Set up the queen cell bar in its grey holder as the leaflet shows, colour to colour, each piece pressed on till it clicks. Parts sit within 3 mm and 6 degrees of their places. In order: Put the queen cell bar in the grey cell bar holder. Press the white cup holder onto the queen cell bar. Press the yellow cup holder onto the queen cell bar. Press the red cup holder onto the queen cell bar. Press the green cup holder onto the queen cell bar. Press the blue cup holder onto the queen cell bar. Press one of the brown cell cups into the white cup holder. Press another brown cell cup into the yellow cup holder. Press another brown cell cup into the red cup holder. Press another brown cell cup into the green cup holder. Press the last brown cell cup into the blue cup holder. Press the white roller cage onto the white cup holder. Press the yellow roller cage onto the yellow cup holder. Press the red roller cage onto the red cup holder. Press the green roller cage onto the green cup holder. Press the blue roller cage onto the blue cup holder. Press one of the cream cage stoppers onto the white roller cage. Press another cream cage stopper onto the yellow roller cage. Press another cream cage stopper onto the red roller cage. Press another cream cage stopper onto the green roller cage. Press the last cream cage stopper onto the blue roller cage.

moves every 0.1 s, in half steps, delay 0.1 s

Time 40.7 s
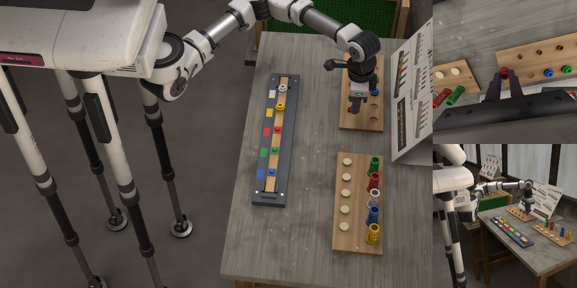C551 R570845555501600500516499599018e510799619

R385496483
R387500482
R387502482
R387502482
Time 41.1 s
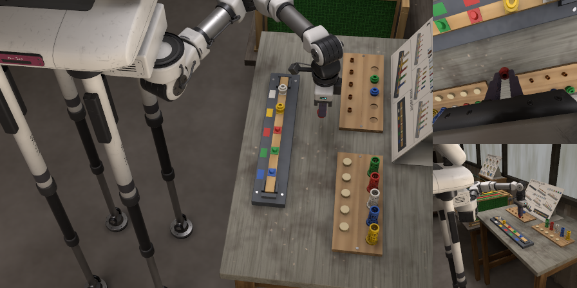C551 R546844552501600501516499599018e501797628

R391504484
R402508485
R427512488
R454514493
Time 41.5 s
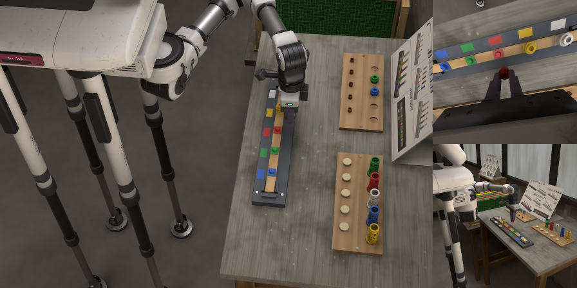C551 R524846548501600501516499599018e494797633

R476510496
R490504497498500501500
hold
hold
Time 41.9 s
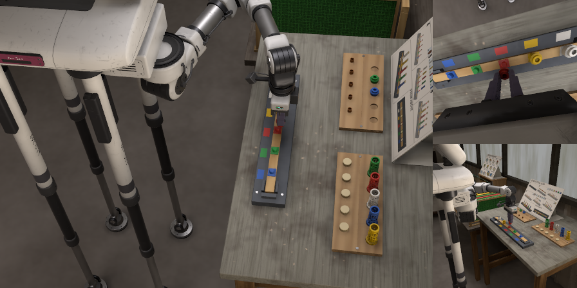C551 R520847548500600500516500599018e494797634

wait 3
R494504502
R490508503
R490512503
R493514501
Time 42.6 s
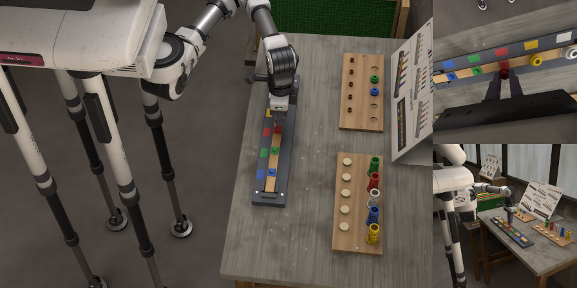C551 R519848548500600500516500599018e493798634

R496514501
R498514501
R500512500
R500512500
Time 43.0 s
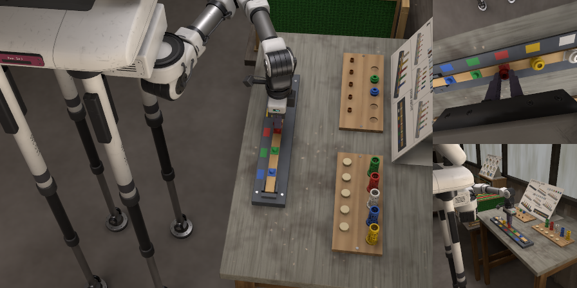C551 R518851549500600500516500599018e493800635

R500512500
R500512500
R500516500
R500520500
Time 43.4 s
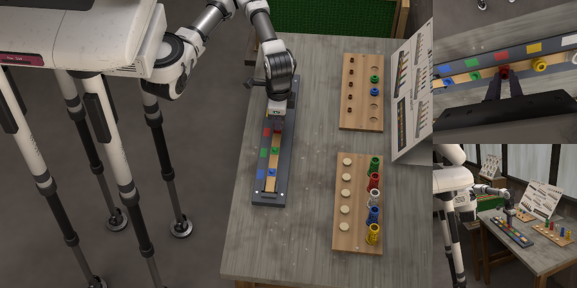C551 R518853548500600500516500599018e493800635

R500522500
R500520500
R500518500
hold
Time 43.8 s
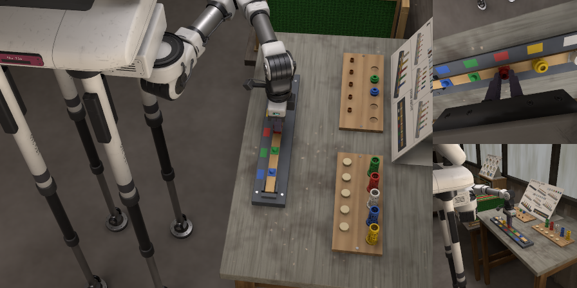C551 R518854548501600500516500599018e493801635

hold
R500510500
R500502500
R500496500
R500494500
R500494500
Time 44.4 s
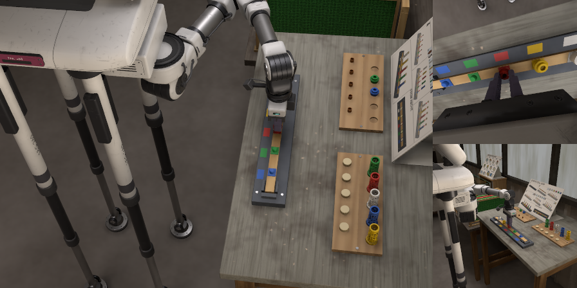C551 R518854548500600500516500599018e493801635

hold
hold
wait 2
R500504500
R500506500500500500510
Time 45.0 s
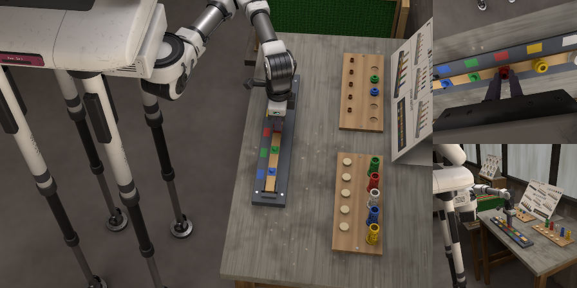C551 R518853548500600500516500599018e493801635

R500506500
hold
hold
hold
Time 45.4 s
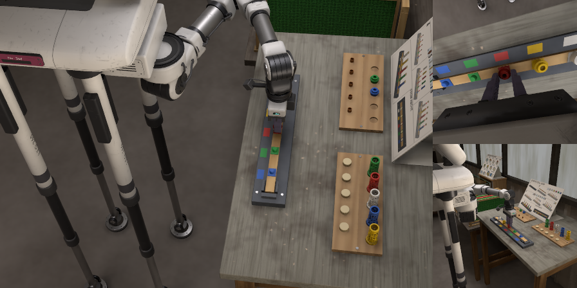C551 R518854548500600500516500599028e493801635

hold
hold
R501486502
R507474505
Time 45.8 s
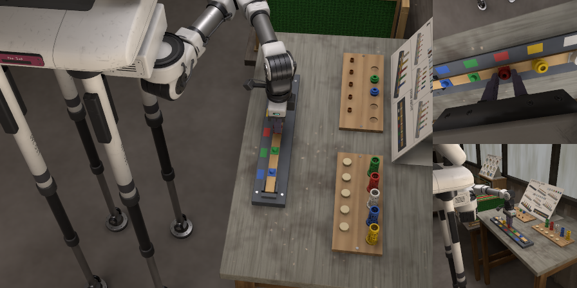C551 R518854548500600500516500599028e493801635

R529472518
R552478533
R575484548
R586490555500498500500
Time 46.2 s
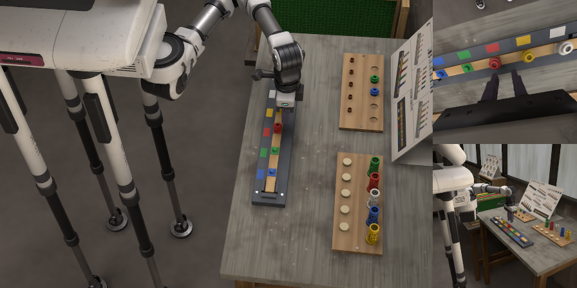C551 R526848553500600500516500599028e491799636

R592496560
R592498560502496499500
R594500561502496499500
R592502560502496499500
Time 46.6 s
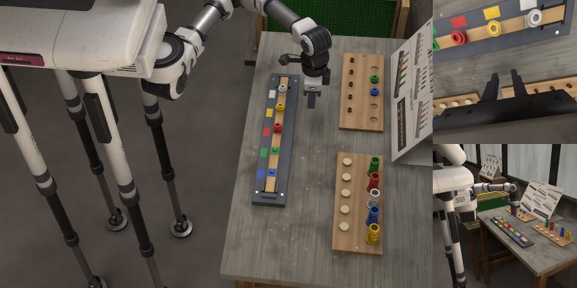C551 R545847565500600500514500599028e491801636

R594502558502496499500
R594502558502494499500
R595502560
R594502561502496499500
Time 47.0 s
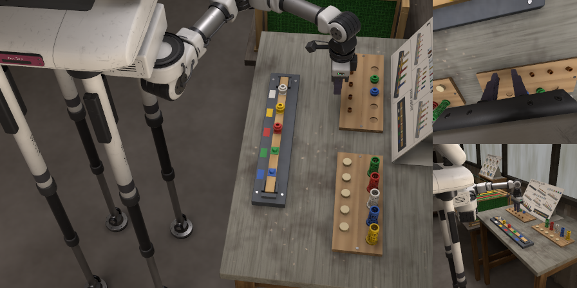C551 R565847578499600500510500599028e495801634

R592504560502494499500
R594508558500494497500
R589518555500496497500
R578526548502496499500
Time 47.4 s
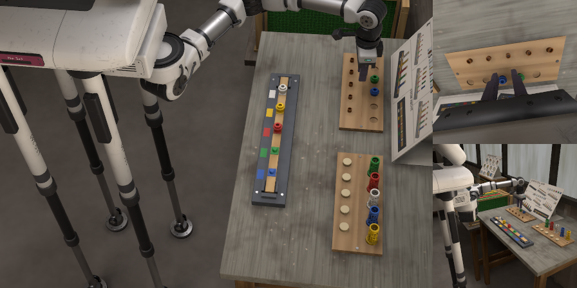C551 R584848590500600499507501600028e502802628

R553530532
R528528516
R513518507
R507508502
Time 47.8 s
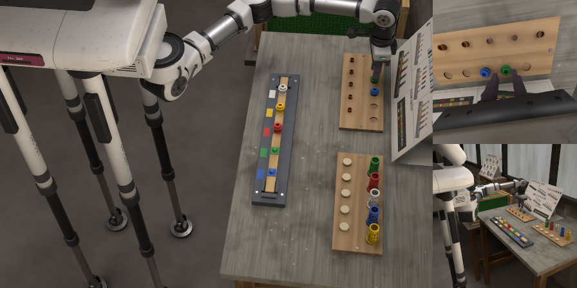C551 R594854596499600500505500600028e508804622

hold
hold
hold
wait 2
R500510500
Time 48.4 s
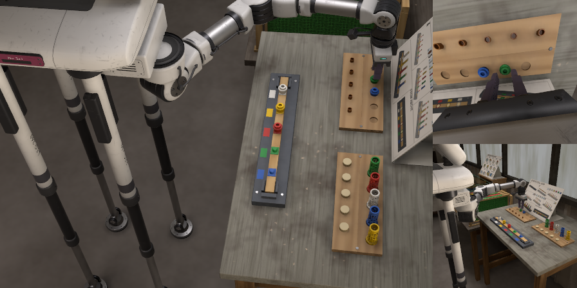C551 R595855596500600500505500600028e508805622

R500520500
R498522501
R500518500
R500512500
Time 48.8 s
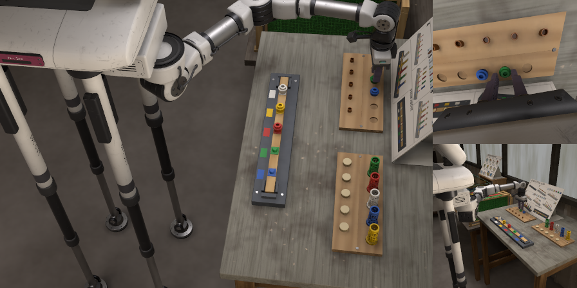C551 R594858596500600500505500600028e508807622

R500508500
R501504502
R501502502
hold
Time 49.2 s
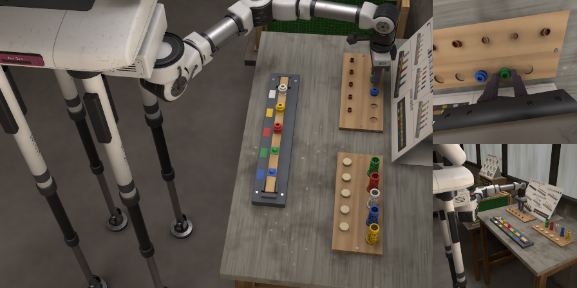C551 R595859596500600500505500600028e508807622

R500500500500498500481
hold
R500500500500500500500
hold
hold
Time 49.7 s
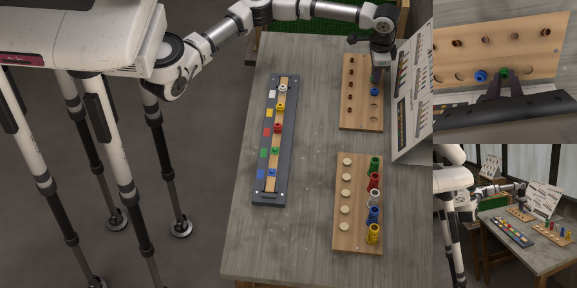C551 R595860596500600500505500600018e508807622

hold
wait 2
R499484498
R495464497
R480446485
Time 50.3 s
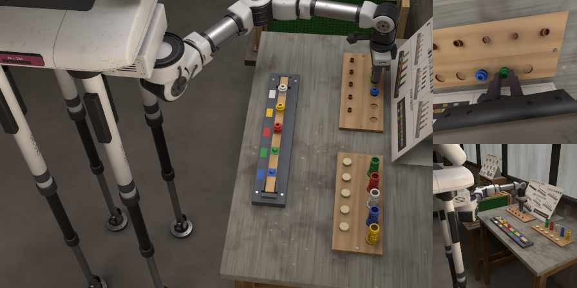C551 R594857596500600500505500600018e508807622

R463440468
R443446450
R429462436
R419478429
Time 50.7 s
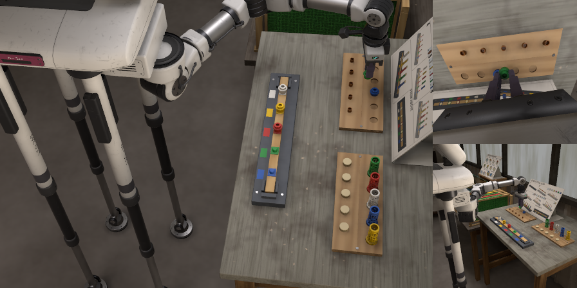C551 R585846588501600501505499600018e505801625

R416490426
R415496424
R415498424
R415500424e490508510
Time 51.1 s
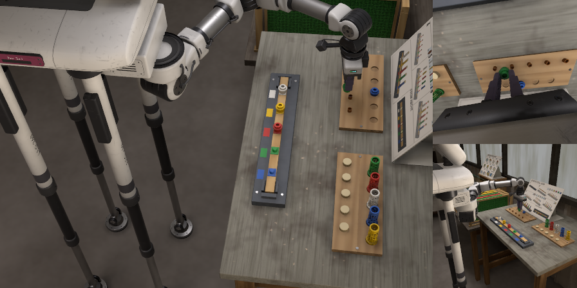C551 R568844573501600501505499600018e499799630

R416500426498500501500e495508507
R415502424e500498500
R415502424
R417500423
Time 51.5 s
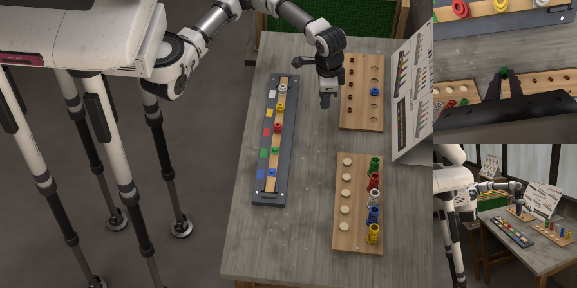C551 R548844556501600501505499600018e498798630

R417500423
R415500424
R415502424
R420506428
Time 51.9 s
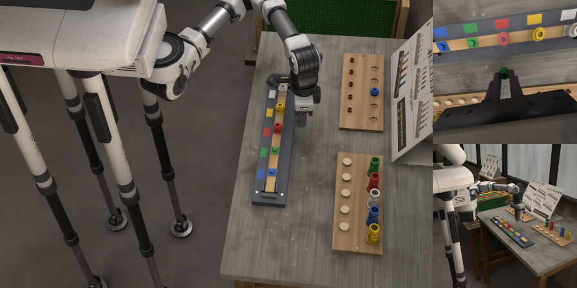C551 R532844542501600501505499600018e501796627

R428508434
R447510452
R467512470
R483510485
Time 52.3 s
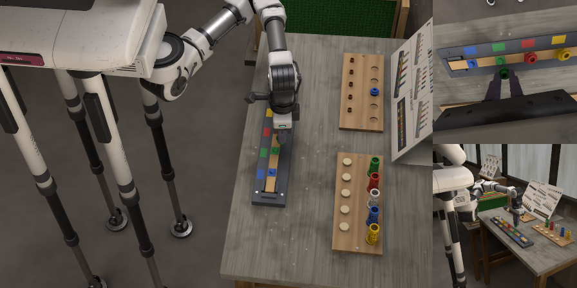C551 R518846530500600501505499600018e508793620

R493506495
R499502498
hold
hold
hold
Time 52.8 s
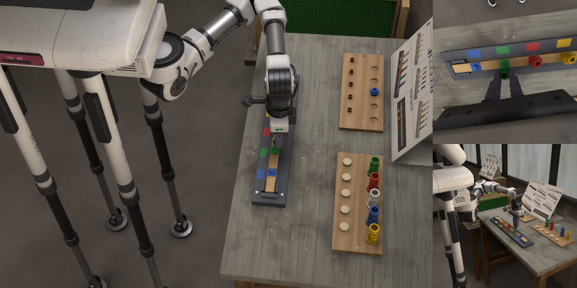C551 R517847529500600500505500600018e509794619

hold
R494504502
R488508501
R488510501
R493512501
R496514501
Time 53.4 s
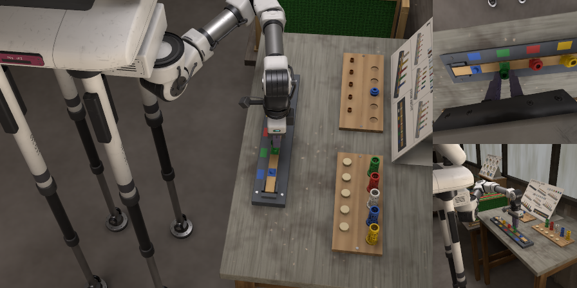C551 R516849530500600500505500600018e509794620

R498514501
R500512500
R500510500
R500512500
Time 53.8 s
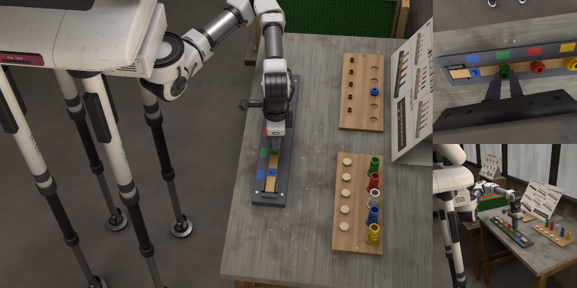C551 R515851530500600500505500600018e509796620

R500512500
R500514500
R500518500
R500520500
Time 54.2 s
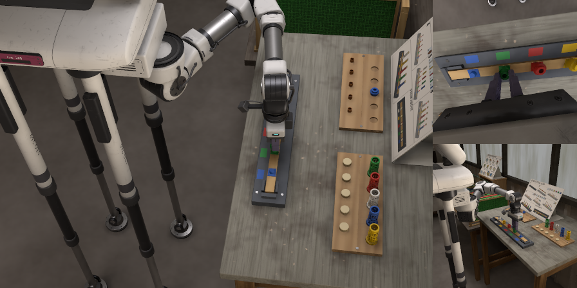C551 R515853530500600500505500600018e509796620

R500522500
R500518500
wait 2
R500508500
R500500500
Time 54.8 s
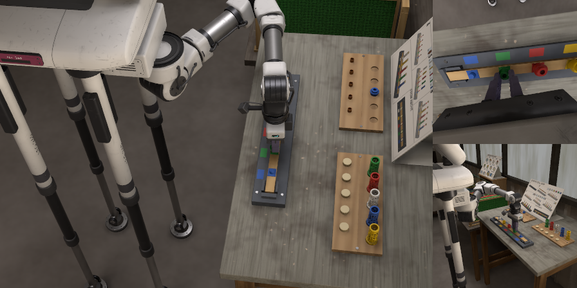C551 R515854530501600500505500600018e509797620

R500496500
R500492500
hold
hold
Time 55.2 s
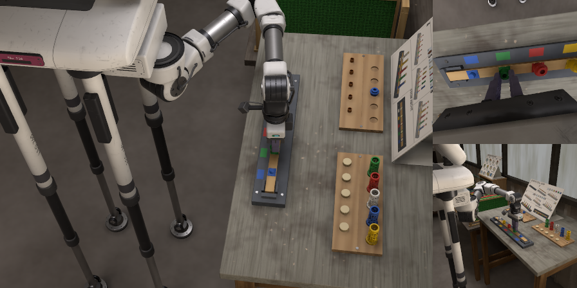C551 R515853530500600500505500600018e509796620

hold
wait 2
R500504500
R500506500500500500510
hold
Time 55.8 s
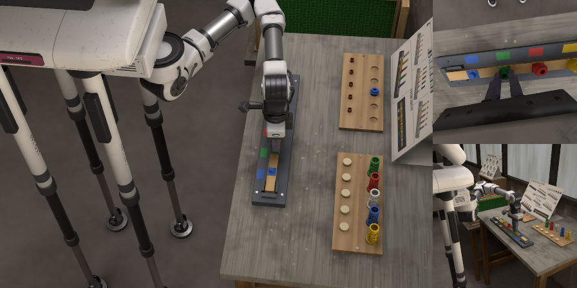C551 R515853530500600500505500600018e509796620

R500502500
hold
hold
hold
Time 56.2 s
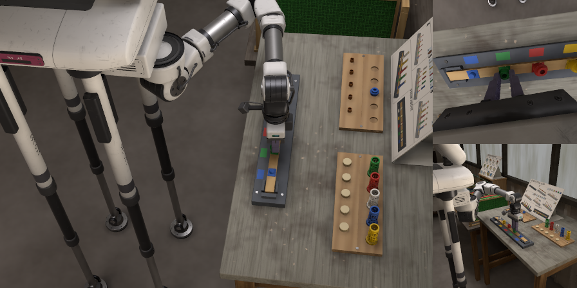C551 R515854530500600500505500600027e509797620

hold
hold
R504486502
R511474507
R531472524
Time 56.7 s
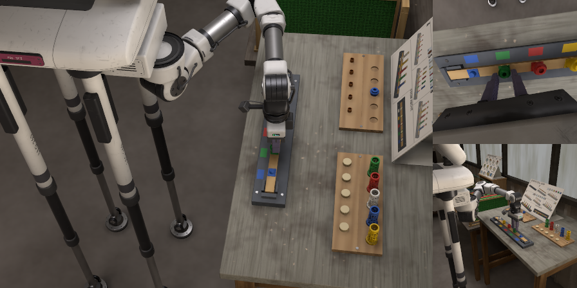C551 R516852530500600500505500600028e509796620

R556478540
R578486554
R587492562500502500500
R592496565
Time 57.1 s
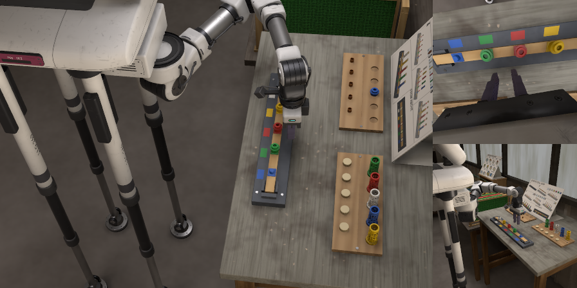C551 R528848539500600500505500600028e504796625

R593498567502504499500
R593500564502504499500
R593502564502504499500
R593502567500504500500
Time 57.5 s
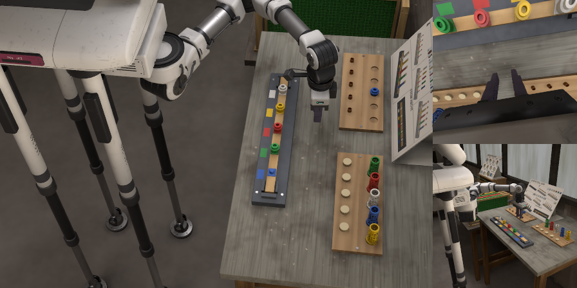C551 R548847552500600500508500600028e501799628

R593500567499506498500
R593500564500506497500
R593502564502504499500
R595506566502504499500
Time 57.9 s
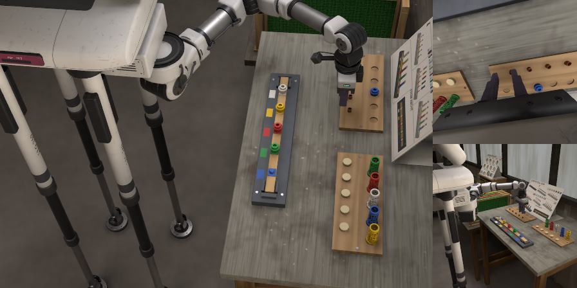C551 R570847568499600499512501599028e503801627

R593508564502506499500
R588516561
R578524554502504499500
R554528536
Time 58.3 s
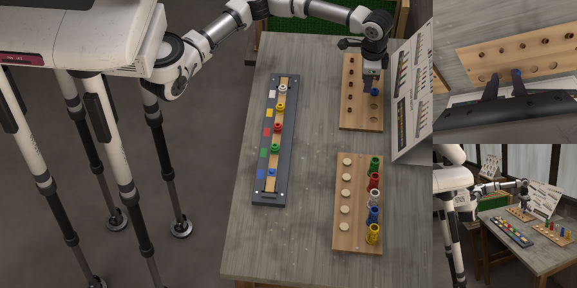C551 R586850579499600500514501599028e507802623

R532528518
R515520506500502497500
hold
hold
